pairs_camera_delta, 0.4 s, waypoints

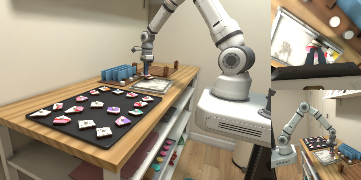R 67 -112 1137, -3 95 31, -29 -31 91, 11. Base. Camera 1200, 4 -95 -31

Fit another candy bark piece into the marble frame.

position x=+8 y=+0 z=+12 rotation rx=+0.0 ry=-2.3 rz=-0.7 grip=-11 | base forward=+0 left=+0 turn_left=+0.0
